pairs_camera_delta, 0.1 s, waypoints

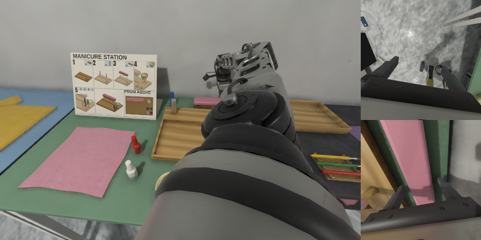R 226 -107 785, 14 76 63, 5 -65 76, 84. L -524 318 5, 0 76 64, 41 -59 70, 110. Base. Head -66 40. Camera 1243, 0 -76 -64

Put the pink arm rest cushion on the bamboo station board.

R: position x=+0 y=+13 z=+12 rotation rx=+0.1 ry=-0.4 rz=-0.3 | L: position x=+0 y=+0 z=+0 | base forward=+0 left=+0 turn_left=+0.0 | head pan=+0.6 tilt=-0.1
